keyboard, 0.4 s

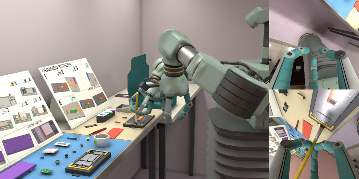R 4 387 1345, -52 78 -35, 81 31 -50, 4, tips 0 -14 132, 4 6 130, -7 5 130. L 116 293 984, 2 97 26, -62 -19 76, 30, tips 0 23 147, 20 -12 146, -20 -11 146. Camera 458, 0 20 98, 100 1 0

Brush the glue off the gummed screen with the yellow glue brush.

R> d14 f1 w40 x4 middle -1 0 2 L> x1
